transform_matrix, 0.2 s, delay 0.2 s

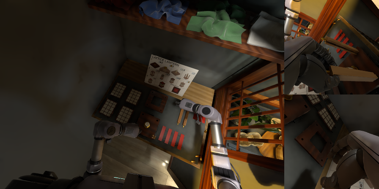R 453 -273 192, 33 -8 -94, 25 97 0, 43, tips 15 18 125, 23 76 125, 5 75 125, -11 40 66, -27 38 59. L 236 61 253, 35 -9 -93, 26 97 1, 16, tips 14 -31 124, 22 -62 125, 5 -62 125, -12 -42 56, -28 -40 51. Base. Camera 215 7 949, 36 5 -93, 13 -99 0
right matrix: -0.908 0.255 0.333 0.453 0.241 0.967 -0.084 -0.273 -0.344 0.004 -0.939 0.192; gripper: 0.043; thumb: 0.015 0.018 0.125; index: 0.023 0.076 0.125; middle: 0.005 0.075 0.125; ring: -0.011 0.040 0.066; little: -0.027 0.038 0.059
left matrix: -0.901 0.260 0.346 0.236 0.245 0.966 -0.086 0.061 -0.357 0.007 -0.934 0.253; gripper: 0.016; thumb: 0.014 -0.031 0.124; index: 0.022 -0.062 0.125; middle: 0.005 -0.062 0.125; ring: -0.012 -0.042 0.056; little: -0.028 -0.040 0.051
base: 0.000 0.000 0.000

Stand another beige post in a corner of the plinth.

right matrix: -0.908 0.255 0.333 0.452 0.241 0.967 -0.084 -0.273 -0.343 0.004 -0.939 0.192; gripper: 0.042; ring: -0.011 0.040 0.065
left matrix: -0.898 0.255 0.360 0.236 0.240 0.967 -0.086 0.061 -0.370 0.009 -0.929 0.250; gripper: 0.001; thumb: 0.018 -0.061 0.112; index: 0.021 -0.048 0.120; middle: 0.005 -0.048 0.119; little: -0.027 -0.040 0.051
